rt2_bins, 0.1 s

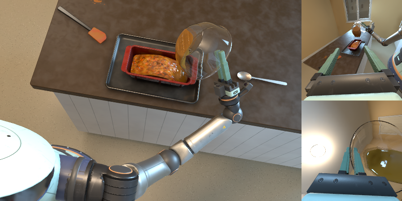R 503 -471 1193, 58 44 69, 49 48 -72, 10. L 348 201 1234, 44 -88 -16, -90 -44 -3, 80. Camera -8 -280 1995, 37 0 -93, 16 -99 6

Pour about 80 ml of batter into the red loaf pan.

0 128 131 130 124 128 128 255 128 128 128 128 128 128 0
